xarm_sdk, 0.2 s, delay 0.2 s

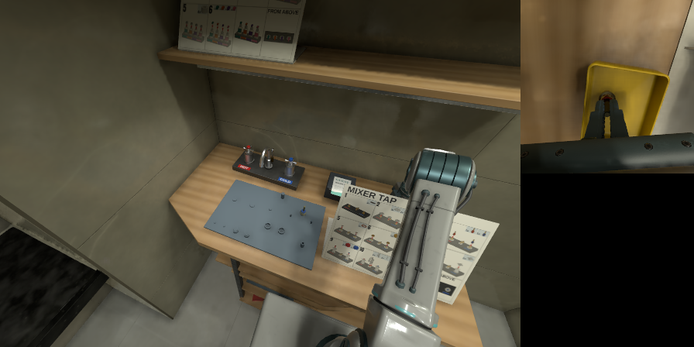R 665 -176 53, 0 1 -100, -98 -20 0, 7. Base. Head 20 45. Camera 0 178 774, 67 24 -70, 34 -94 0
arm.set_servo_cartesian([665.0, -176.5, 53.1, 179.9, 0.4, -78.3])
arm.set_gripper_position(51)
base.move(0.0, 0.0, 0.0)
head.move(20.1, 44.8)

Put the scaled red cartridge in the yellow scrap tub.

arm.set_servo_cartesian([665.1, -176.4, 50.3, 179.9, 0.4, -78.3])
arm.set_gripper_position(244)
base.move(-0.1, 0.0, 0.0)
